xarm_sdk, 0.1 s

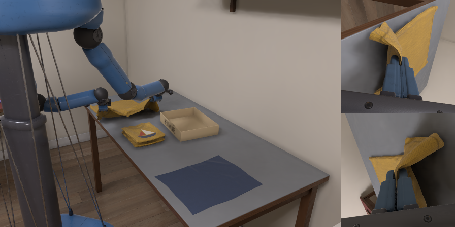R 715 -258 897, 57 51 -64, -47 -43 -77, 7. L 476 -37 898, 68 34 -65, 58 29 76, 3. Base. Camera -1009 -867 1553, 89 25 -38, 27 -96 1
right.set_servo_cartesian([714.7, -257.7, 896.8, -130.0, -0.3, -47.8])
right.set_gripper_position(62)
left.set_servo_cartesian([476.2, -36.6, 897.9, 130.5, 0.3, 116.5])
left.set_gripper_position(23)
base.move(0.0, 0.0, 0.0)

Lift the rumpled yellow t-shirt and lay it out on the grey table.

right.set_servo_cartesian([713.0, -259.8, 897.6, -129.8, -0.3, -47.9])
right.set_gripper_position(49)
left.set_servo_cartesian([474.4, -38.6, 898.8, 130.4, 0.2, 116.5])
left.set_gripper_position(0)
base.move(-0.4, -0.3, 0.0)
